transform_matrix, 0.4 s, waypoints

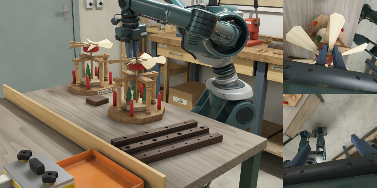R 304 -325 360, 0 0 -100, 0 -100 0, 110. L 425 232 222, -7 -5 -100, -91 -40 8, 17. Base. Camera 607 1489 500, -16 -93 -32, -99 17 1
right matrix: 1.000 0.000 -0.001 0.304 0.000 -1.000 0.001 -0.325 -0.001 -0.001 -1.000 0.360; gripper: 0.110
left matrix: 0.403 -0.913 -0.068 0.425 -0.915 -0.401 -0.048 0.232 0.016 0.082 -0.997 0.222; gripper: 0.017
base: 0.000 0.000 0.000

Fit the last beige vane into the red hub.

left matrix: 0.405 -0.912 -0.068 0.422 -0.914 -0.402 -0.048 0.233 0.017 0.082 -0.997 0.251
